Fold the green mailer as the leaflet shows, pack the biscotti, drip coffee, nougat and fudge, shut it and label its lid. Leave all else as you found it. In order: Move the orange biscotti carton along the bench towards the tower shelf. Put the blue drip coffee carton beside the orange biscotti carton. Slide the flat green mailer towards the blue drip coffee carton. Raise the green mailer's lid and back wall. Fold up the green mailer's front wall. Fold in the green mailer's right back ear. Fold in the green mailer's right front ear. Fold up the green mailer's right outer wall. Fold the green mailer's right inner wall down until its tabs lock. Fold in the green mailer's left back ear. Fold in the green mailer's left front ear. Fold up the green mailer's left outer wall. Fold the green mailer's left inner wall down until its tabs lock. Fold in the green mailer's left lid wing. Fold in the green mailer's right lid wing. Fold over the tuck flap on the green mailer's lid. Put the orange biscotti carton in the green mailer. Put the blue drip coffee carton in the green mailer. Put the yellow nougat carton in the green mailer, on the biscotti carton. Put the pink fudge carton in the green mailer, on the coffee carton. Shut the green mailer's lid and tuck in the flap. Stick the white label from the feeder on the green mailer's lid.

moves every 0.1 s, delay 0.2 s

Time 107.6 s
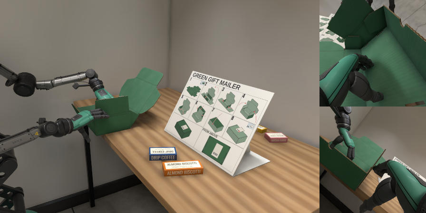C519 R434603496548571552547429553096t515488623i520603625m504607625r488607621l472604602e354586387 L432615552510599506435502576077t513500624i521408625m504407625r487405622l472404607e333577559

R498484528489527507500i502505498e490518574
R502491527491523509500e510512564
R507499524492516508500e524508546
R512502520493510505500e530505531
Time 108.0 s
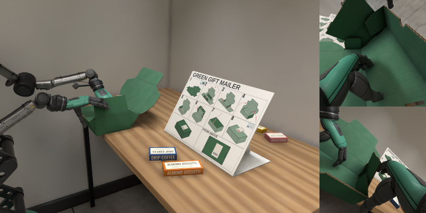C519 R432594504554581522571442540096t515488623i521606624m504606625r488607621l472604602e342595415 L432615552510599506435502576077t513500624i521408625m504407625r487405622l472404607e333577559

R515504516494506503500i501502499e531503520
R515504514495505503500t502502501e531501515
R511503511t503504502i501501500e521500510
Rt504505502
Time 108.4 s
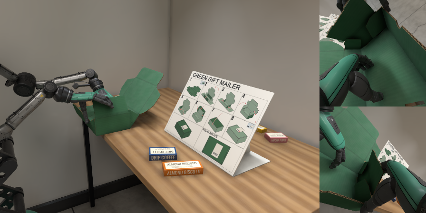C519 R436594510550586507580451534096t512484621i522608623m504606625r488607621l472604602e352598429 L432615552510599506435502576077t513500624i520408625m504407625r487405622l472404607e333577559

R503504504t504506502
Rt505506502i501500500
Ri501499500
Rt505505502
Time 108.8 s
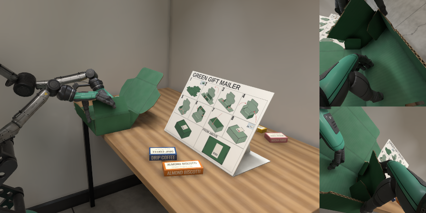C519 R437594512549587505582452533096t513486622i521608623m504606625r488607621l472604602e357598432 L432615552510599506435502576077t513500624i520408625m504407625r487405622l472404607e333577559

Rt504505502i502498501
Rt504506502
Rt504506502
Ri502497501
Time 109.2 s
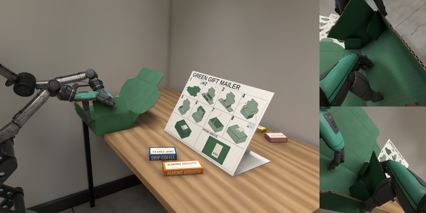C519 R438594512549587505581452533096t515487623i520608623m504606625r488607621l472604602e357598432 L432615552510599506435502576077t513500624i520408625m504407625r487405622l472404607e333577559

Ri503497501
Ri503497501
Ri503497501
hold
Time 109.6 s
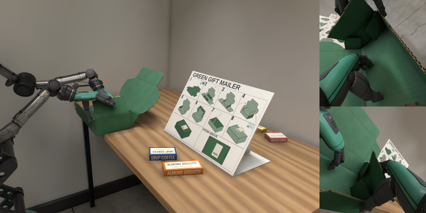C519 R438594512549587505581452532096t516488623i521607623m504606625r488607621l472604602e357598432 L432615552510599506435502576077t513500624i520408625m504407625r487405622l472404607e333577559

Ri502496501
Rt502505501
hold
Rt502506501
Rt502506502i502495502
Rt502507502i502494502
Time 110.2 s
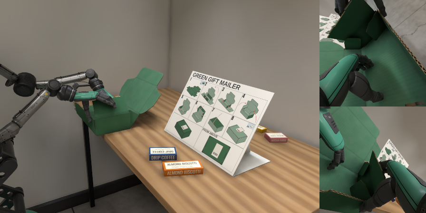C519 R438594512549587505582452532096t516487623i521607623m504606625r488607621l472604602e357598432 L432615552510599506435502576077t513500624i520408625m504407625r487405622l472404607e333577559

Ri502492502
Ri502491503
Ri502490503
Rt501505501i502489503
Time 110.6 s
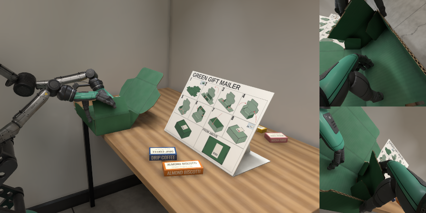C519 R438594512549587505581452532096t516488623i521606624m504606625r488607621l472604602e357598432 L432615552510599506435502576077t513500624i520408625m504407625r487405622l472404607e333577559

Rt501504500i501489502
Rt501504500i501489502
hold
Ri501492502
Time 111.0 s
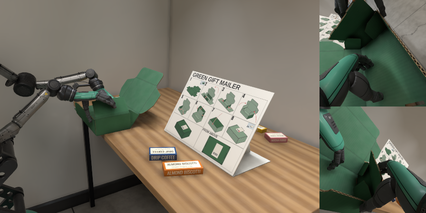C519 R438594512549587505581452532096t515488623i521601625m504606625r488607621l472604602e357598432 L432615552510599506435502576077t513500624i521408625m504407625r487405622l472404607e333577559

Rt501504501
hold
Ri501492502
L497513503t502500500m500499500
L493494506t502503500i500495500m500497500r500498500l500499499
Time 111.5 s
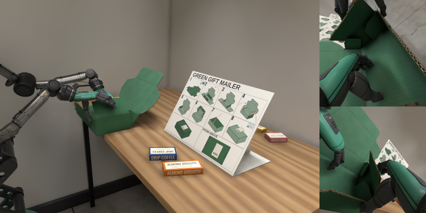C519 R438594512550587505581452532096t515488622i521599626m504606625r488607621l472604602e357598432 L432615552510599506435502576077t513500624i521408625m504407625r487405622l472404607e333577559

L488470510498499501500t502508500i501491500m500492500r500493500l500495497
Ri500494501 L487452517492492500500t501512499i501492500m500489500r500492500l500493496
Rt501504501 L487453523485485501500t500509499m500491500r500492500l500493497
Ri500496500 L489469528480479502500t500505499i500495499r500494500l499494497
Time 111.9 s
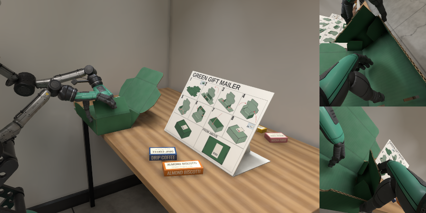C519 R438594513549587505581452533096t516489622i521597627m504606625r488607621l472604602e358598432 L429608554509599505434502575089t515505624i521400625m504401626r487401622l473404606e331577561

Rt500503501 L493483530478476502500l499495497
Rt499503501i501497501 L495493529477475502500
R500502501i501495502 L496495529477475502500
Rt499502500 L495497528478476502500
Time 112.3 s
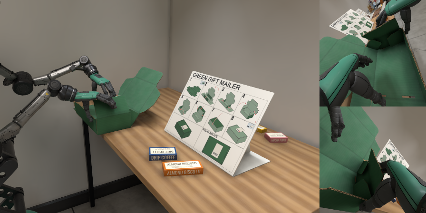C519 R438595512549587505581452533096t517490623i520597626m504606625r488607621l472604602e357598432 L425596565510598480415519550096t515512623i521394624m504394626r487393622l472397603e326577564

Rt499501500i501496501 L495497528478476502500l500501501
Ri501498500 L495497528478475502500
Rt499502500i501500499 L495497527477475503500l501500500
Ri502501499 L494498526478476502500l500499500
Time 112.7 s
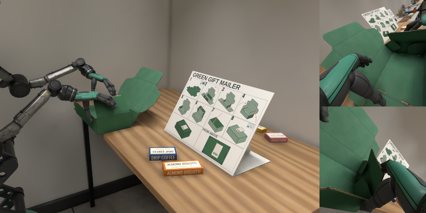C519 R438595513549587505581452533095t516491623i520597627m504606625r488607621l472604602e357598432 L423594575519587455404526510096t515512623i521394624m504394626r487393622l472396602e321580564

L494498526478476502500
Ri501498501 L495498527478475502500
Rt499498501i500496502 L497498527478475502500
Rt500497500 L502499529478476502500
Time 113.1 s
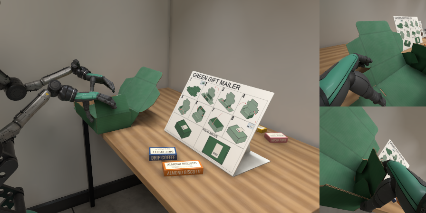C519 R438595513549587505581452533095t515493623i522599626m504606625r488607621l472604602e357598432 L421593585536571439407520469096t515512623i521394624m504394626r487393622l472396602e316583561

Rt500496500i500498500 L509499531479477502500
Ri500501499 L523502531484483502500
Ri500504499 L536504528491490501500
Ri500508498 L541502511
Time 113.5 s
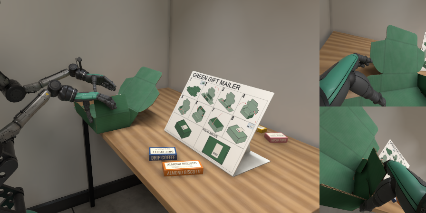C519 R438595513549587505581452533096t515489623i521595627m504606625r488607621l472604602e357598432 L423592598555553435423504437096t515512623i521394624m504394626r487393622l472395602e315585559

Ri500509497 L537499492
Ri500507497 L528495475
Ri500506497 L519491469e501504493
Ri501507497 L505489472e489509496
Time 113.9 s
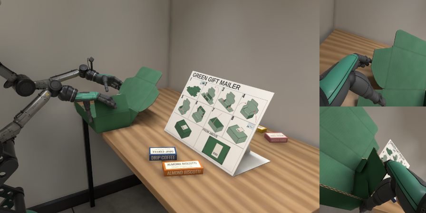C519 R438595513549587505581452533096t515488623i521601626m504606625r488607621l472604602e357598432 L438592600558549435426500433096t515512623i521394624m504394626r487393622l472395602e328578561

Ri501508497 L491488479e483511497
L483488484
Ri501507497 L481487486i500501501
L481487487
